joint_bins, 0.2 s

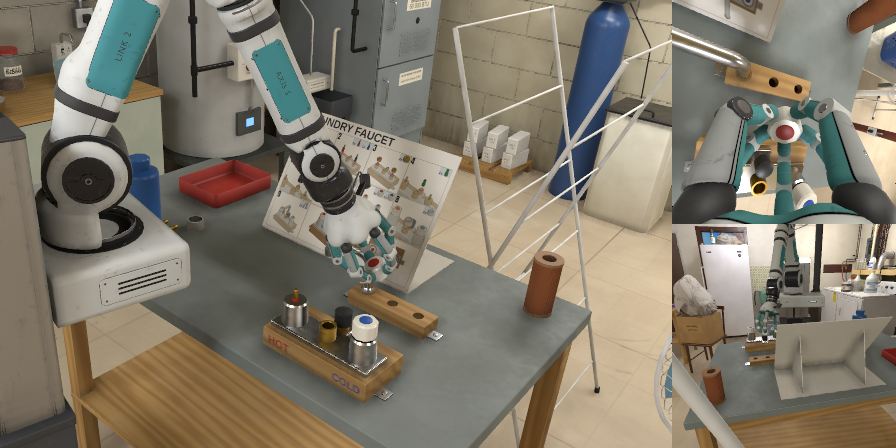R joints 18 15 138 2 -3 95, 507 -144 991, 47 -15 -87, -40 -91 -6, 35, tips 0 -25 146, 24 -8 146, 16 21 146, -15 21 146, -23 -7 147. Torso joints 756. Base. Camera -242 -914 1609, 58 68 -45, 78 -62 6

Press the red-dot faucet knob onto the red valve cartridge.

128 114 126 115 174 140 33 128 128 128 128 128 128 128 128 128 128 128 128 128 128 128 128 128 128 128
